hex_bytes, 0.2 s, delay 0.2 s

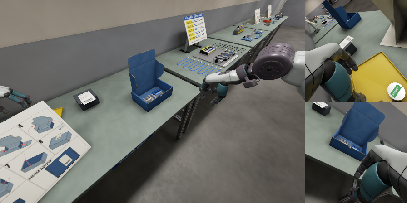R 267 375 402, 0 100 -1, -60 1 80, 16, tips 21 33 153, 23 83 155, 9 55 93. L -719 446 405, 1 100 2, -92 2 -40, 66, tips 21 -15 153, 30 -101 155, 6 -101 154. Base. Camera 585, 0 70 72, 100 0 0

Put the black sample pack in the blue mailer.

800800800800800800DE78008008008008008008008008007EB8B681780A80482972B800800800800800800800800800800800800
